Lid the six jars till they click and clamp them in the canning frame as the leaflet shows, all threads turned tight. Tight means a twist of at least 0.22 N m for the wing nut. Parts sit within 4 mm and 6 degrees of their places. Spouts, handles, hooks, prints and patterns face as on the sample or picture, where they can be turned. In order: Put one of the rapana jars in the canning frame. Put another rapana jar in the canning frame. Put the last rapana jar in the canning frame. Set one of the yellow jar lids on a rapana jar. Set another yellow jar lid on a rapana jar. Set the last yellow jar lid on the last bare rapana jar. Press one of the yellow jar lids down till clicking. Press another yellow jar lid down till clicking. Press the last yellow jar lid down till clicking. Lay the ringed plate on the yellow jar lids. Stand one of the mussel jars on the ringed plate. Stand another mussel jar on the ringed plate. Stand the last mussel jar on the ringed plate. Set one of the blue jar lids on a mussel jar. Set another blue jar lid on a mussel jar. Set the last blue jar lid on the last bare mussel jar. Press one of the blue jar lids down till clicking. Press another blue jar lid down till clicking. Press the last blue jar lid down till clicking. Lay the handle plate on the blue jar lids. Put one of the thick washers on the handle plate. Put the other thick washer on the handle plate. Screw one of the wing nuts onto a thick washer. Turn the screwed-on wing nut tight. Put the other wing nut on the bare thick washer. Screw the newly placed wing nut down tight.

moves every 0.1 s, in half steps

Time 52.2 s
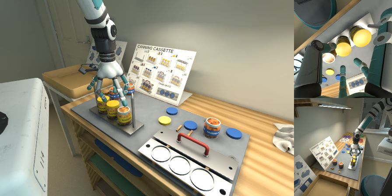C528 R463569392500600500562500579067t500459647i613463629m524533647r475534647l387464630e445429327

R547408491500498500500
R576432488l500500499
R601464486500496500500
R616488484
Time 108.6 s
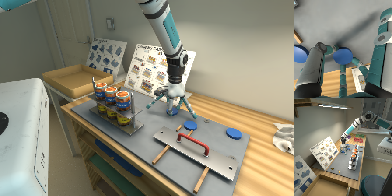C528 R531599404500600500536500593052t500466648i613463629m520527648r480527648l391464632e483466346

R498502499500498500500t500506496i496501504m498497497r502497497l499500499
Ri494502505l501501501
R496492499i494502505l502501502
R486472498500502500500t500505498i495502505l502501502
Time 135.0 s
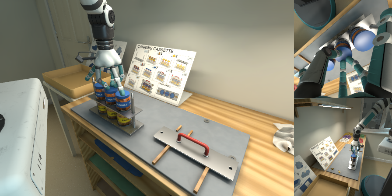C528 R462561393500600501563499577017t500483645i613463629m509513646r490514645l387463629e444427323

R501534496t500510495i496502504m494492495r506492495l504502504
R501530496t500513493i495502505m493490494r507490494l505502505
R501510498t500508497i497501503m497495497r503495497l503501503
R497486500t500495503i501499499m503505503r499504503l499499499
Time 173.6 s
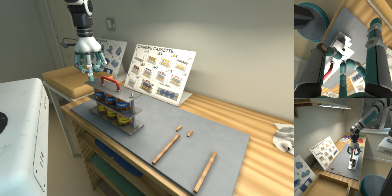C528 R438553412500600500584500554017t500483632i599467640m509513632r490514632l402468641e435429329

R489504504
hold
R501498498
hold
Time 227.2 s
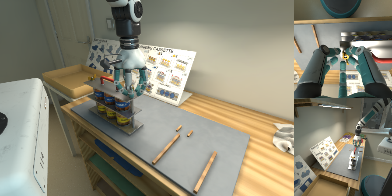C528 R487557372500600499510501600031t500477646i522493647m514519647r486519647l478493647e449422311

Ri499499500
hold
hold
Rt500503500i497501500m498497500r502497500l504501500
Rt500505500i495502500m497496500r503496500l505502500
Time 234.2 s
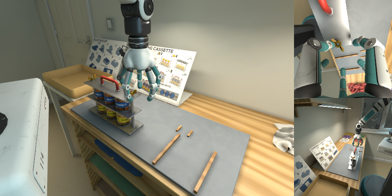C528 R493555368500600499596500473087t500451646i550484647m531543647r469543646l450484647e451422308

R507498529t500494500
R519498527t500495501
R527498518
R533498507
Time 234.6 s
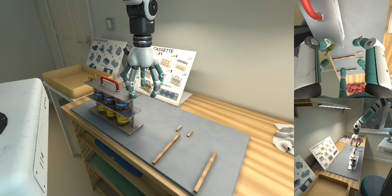C528 R497556373500600499596500473092t500444647i550484647m531543647r469543646l450484647e453424312

R532498493
R528500482t500503500
R521498473t500504499
R510498467t500506499
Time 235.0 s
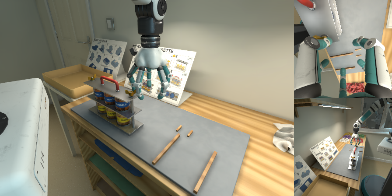C528 R503556370499600500596500472092t500443647i550484647m531543647r469543646l450484647e455424312

R497498463t500506499
R483500464t500505500
R474500472t500503500
R466500484
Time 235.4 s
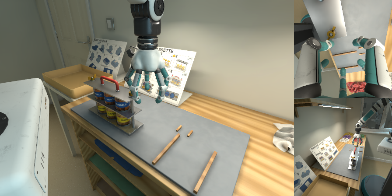C528 R499556364500600500596500472087t500451646i550484647m531543647r469543646l450484647e453422308

R464498499t500498500
R468498510
R476500519t500495501
R487500528t500494501
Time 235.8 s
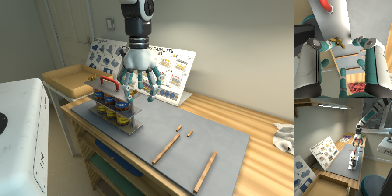C528 R494556367500600500596500473087t500451646i550484647m531543647r469543646l450484647e451422308

R500500531t500493501
R511498530t500494501
R523498522t500496500
R531498510
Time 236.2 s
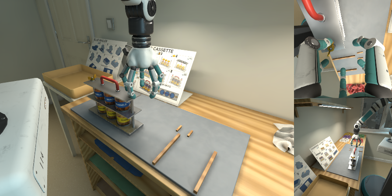C528 R496556373500600499596500473093t500443647i550484647m531543647r469543646l450484647e453424312

R533498499
R532498488t500503500
R525498477t500505500
R516498469t500506500
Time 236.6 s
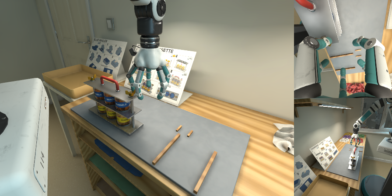C528 R502556371499600500596500473093t500442647i550484647m531543647r469543646l450484647e455424312

R503498466t500508499
R490498463t500507499
R478500468t500505499
R468500478t500502500
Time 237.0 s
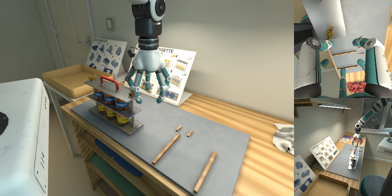C528 R500556364500600500596500472087t500451646i550484647m531543647r469543646l450484647e454423308

R467500493
R466498506t500497501
R471500515
R479500524t500494501
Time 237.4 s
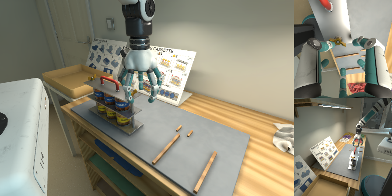C528 R494556367500600500596500473086t500453646i550484647m531543647r469543646l450484647e451422308

R492498530t500493501
R505498531t500493501
R518498526t500494500
R527498518t500497500
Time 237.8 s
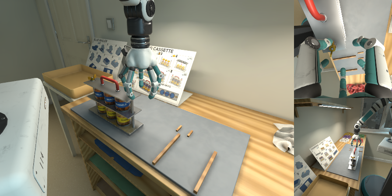C528 R495556373500600499596500473092t500443647i550484647m531543647r469543646l450484647e452424312

R533498504
R534498494t500502500
R528498482t500504500
R521498473t500505500
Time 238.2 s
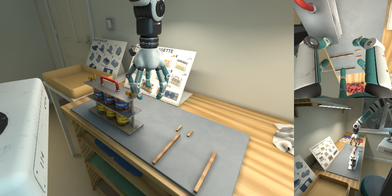C528 R502556371499600500596501473094t500441647i550484647m531543647r469543646l450484647e455425313

R512498476t500507500
Rt500507499
Rt500506499
Rt500505499
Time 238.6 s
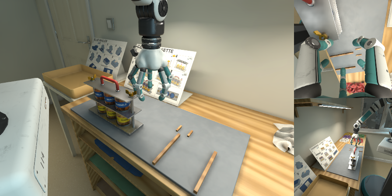C528 R503556370500600500596500472090t500447646i550484647m531543647r469543646l450484647e456424312

hold
R496498486
R492498472t500501500
R485498469
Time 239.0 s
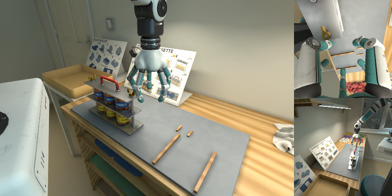C528 R502556366500600500596500472088t500450646i550484647m531543647r469543646l450484647e455424310

R475498476
R478500486t500498500
Rt500497501
Rt500496501
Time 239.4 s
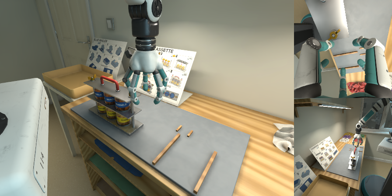C528 R499556364500600500596500472087t500451646i550484647m531543647r469543646l450484647e453422308

Rt500495501
Rt500499501l501500500
R497490497501494498500t500504500i496501500m498497500r502497500l504501500
R496476499501486498500t500508500i493502500m496494500r504494500l507502500
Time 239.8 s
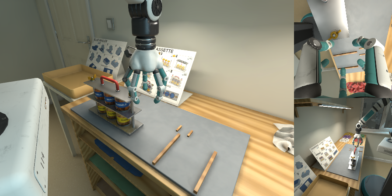C528 R499555364500600500597500476085t500452647i549484647m531542647r470542647l452484647e452422307

R494474500500462500500t500510500i490503500m494492500r506491500l510503500
R490486502500428500500t500511500i489504500m493491500r507490500l511504500
R488494505500406500500t500511500i489504500m493490500r507490500l511504500
R486496507500400500500t500511500i489504500m493490500r507490500l511504500
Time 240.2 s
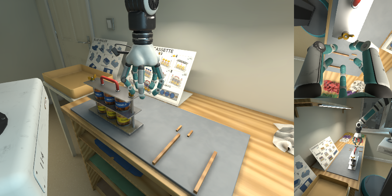C528 R496552366500600500595500531058t500465647i537488647m523532647r478531647l464489647e450421306

R486498507500398500500t500506500i488504500m493490500r507491500l511504500
R485498505500396500500t500506500i494502500m496494500r503496500l505501500
R485498505500396500500i494502500m497495500r503496500l506501500
R485498505500398500500t500503499i496501499m498497499r502497499l504501499
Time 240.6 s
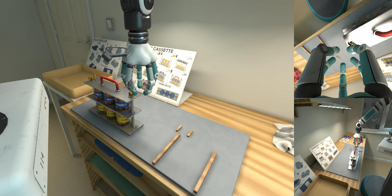C528 R493552367500600500546500589042t500472647i528491647m518524647r483524647l472491647e449421306

R485498505500398500500t500509496i486505494m492489494r508488494l514505494
R485498505500396500500t500501500i498500500m499499500r500499500l501501500
R485498505500396500500t500498501m500501501r499501501
R486498507500396500500
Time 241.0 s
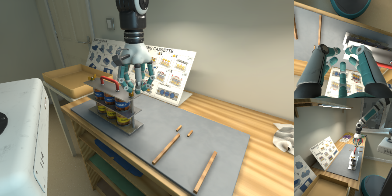C528 R490552369500600500470500595036t500474646i524492646m515521646r485521646l476492646e448421307

R486498507500396500500i503499501
R485498505500398500500
R486498504500398500500
R486498504500396500500
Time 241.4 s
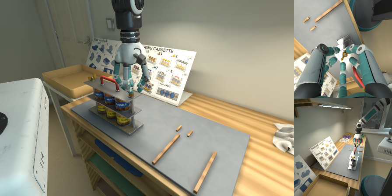C528 R487552371501600500411501546038t500473647i525491647m516522646r484522646l474492647e447421307

R485498505502398501500
R485498505502400501500
R489498504500416500500
R493498502500440500500
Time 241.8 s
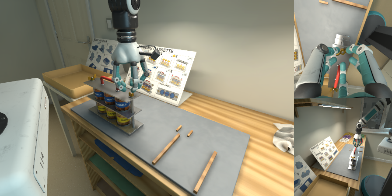C528 R484552373500600500402500481038t500473647i526491647m516522646r484522646l474492647e446421307

R494498500500464500500
hold
hold
R500500497
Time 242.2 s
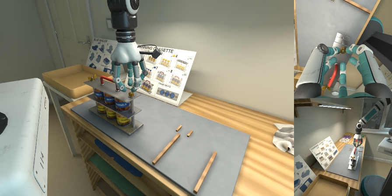C528 R484552373500600500404500470038t500473647i526491647m516522646r484522646l474492647e446421307

R500512497
R500524497
R500528497
R500524497
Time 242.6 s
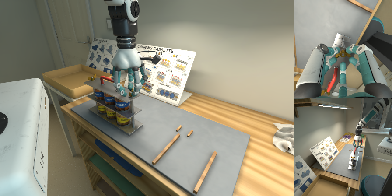C528 R484557373500600500404500471038t500473647i526491647m516522646r484522646l474492647e448422310

R500514497
R500506497
hold
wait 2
Rt500503500i496502500m498498500r502498500l504501500
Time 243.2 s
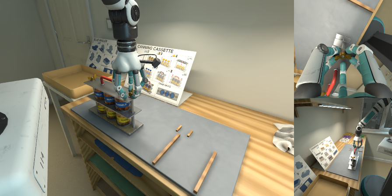C528 R484559373500600500404500471038t500473647i526491647m516522646r484522646l474492647e449423312

Rt500505500i495502500m498496500r503497500l505501500
Rt500505500i495502500m498496500l505501500
Rt500505500i495502500m497496500r503496500l505502500
Rt500505500i495502500m497496500r502496500l505502500
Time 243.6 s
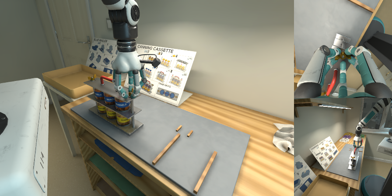C528 R484559373500600500404500471029t500478647i521493647m513518647r487519646l479493647e449423312

Rt500505500i495502500m497496500r502496500l505502500
Rt500505500i494502499m497496500r503496500l506502499
Rt500500499i499500499m497496500r503496500l506501500
Rt500499499m497496500r503496500l506501499
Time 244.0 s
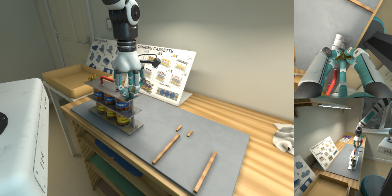C528 R484559373500600500404500471019t500481647i518495648m510514647r490514647l484496647e449423312

Rm497496500r503496500l506501499
Rm497496500r503496500l507501499
Rm497495500r503496500
Rm499499499r503495499l502500499
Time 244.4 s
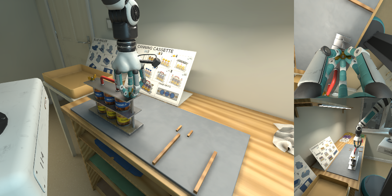C528 R484559373500600500404500471015t500480647i519494647m508511648r493511647l488497648e449423312

Rr504495500
Rr504494501
Rm498498499r504494501l503500499
Rt500508496i488504494m492489493r507489491l514504492
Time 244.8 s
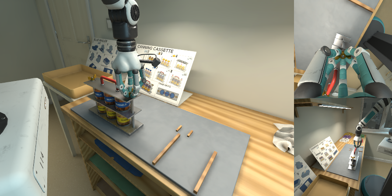C528 R484559373500600500404500471013t500480647i519494647m508511647r495507650l487496648e449423311

Rt500516492i477507486m485480485r513481481l524508484
Rt500521487i470510479m481475477r518476472l531510476
Rt500520488r517476475l529510477
R501498498500512500500i472508480m483476478l529509477
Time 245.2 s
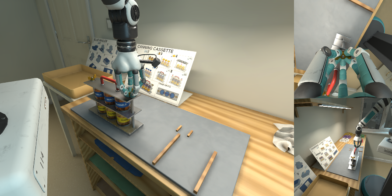C528 R484559373500600500404500471009t500482645i517495646m507509646r495507647l489497647e449423312

R501498498500534500500t500518489
R503498500500558500500
R503498500500578500500
R503498500501588498500
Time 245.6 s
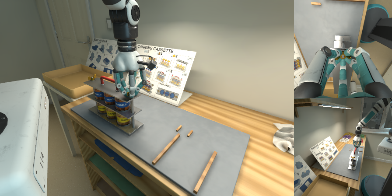C528 R484559373500600500400500510009t500482645i517495646m507509646r495507647l489497647e449423312

R504498498501592498500
R504498498500592500500
R504498498500592500500r517477477
R504498495500592500500
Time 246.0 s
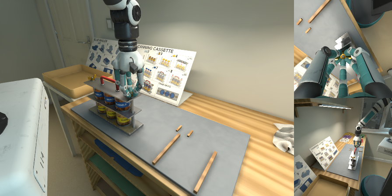C528 R485559374500600500430500571009t500482645i517495646m507509646r495507647l490497647e449423312

R504498495500592500500
R504498495500592500500
R502498494500592500500
R502498494500584500500
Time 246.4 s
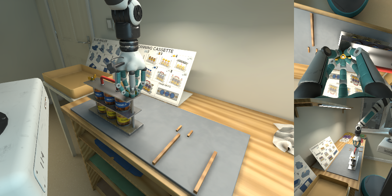C528 R486559374500600500492500600009t500482645i517494646m507509646r496507647l489498646e450423312

R501498496500570500500
R501498496500546500500i473511481
R500498497500520500500
hold
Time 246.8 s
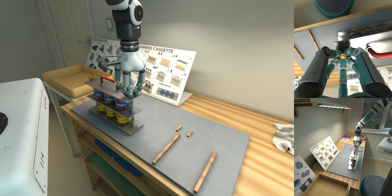C528 R486559373500600499527501596009t500482645i517493646m507509646r496507647l490498646e450423312

hold
R500498494500534500500
R500498494500570500500
R501498493500582500500
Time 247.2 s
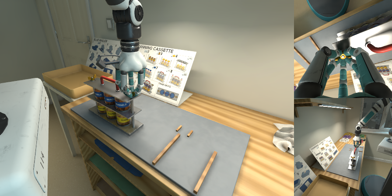C528 R486559373500600499551501586009t500482645i517493646m507509646r496507647l490499646e450423312

R500498494501584498500
R498498493501584498500
R498498493500584500500i473513480
R497498495500584500500
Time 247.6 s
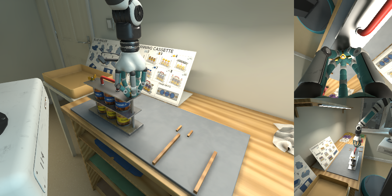C528 R487559372500600500592500540009t500482645i517493646m507509646r496507647l490499646e450423312

R497498495500582500500
R497498495500582500500
R498496496500578500500
R497496497500548500500
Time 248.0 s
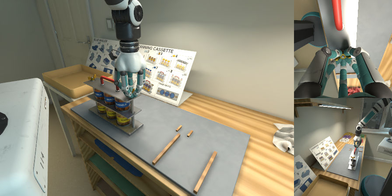C528 R486559371500600499598500480009t500482645i517493646m507509646r496507647l489499646e450423311

R498496499501518498500
hold
Rt500517490i474514481
R498496499502506501500
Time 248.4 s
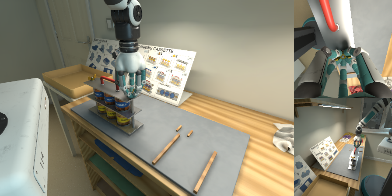C528 R486559371500600500596500472009t500482645i517493646m507509646r496508647l489499646e449423311

R498496499502534501500
R497496497500566500500
R497496497500580500500
R496496499500584500500
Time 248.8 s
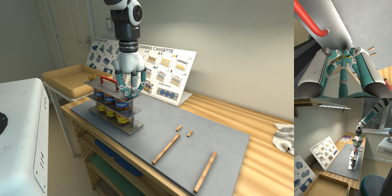C528 R486559371500600500578500437009t500483645i517491646m508508646r497508647l489502646e449423311

R496496499500584500500i475517480m481477478l529503478
R496496499500584500500
R497496500500584500500
R497496500500584500500i475519480r514475477
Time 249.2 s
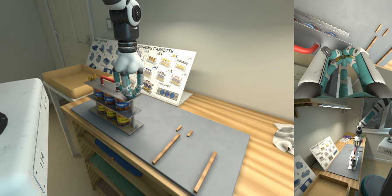C528 R485559371500600500526500403009t500483645i516491646m509508646r498509646l490502645e449422311

R497496500501584498500
R497496500501580498500
R499496502500550500500i476522480m482477478l528499481
R500496500500520500500l526497482
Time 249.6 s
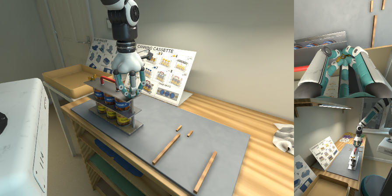C528 R484559372501600500475500403010t500483645i516489646m509507646r502510645l492505644e449422311

hold
Rt500516491i477525480l526495483
Rt500512493i479518484m484482484r509481485l519500488
Rt500504498i493506496m494494495r503493496l507499496
Rt500499500i500499500m499500500r499500500l500499500
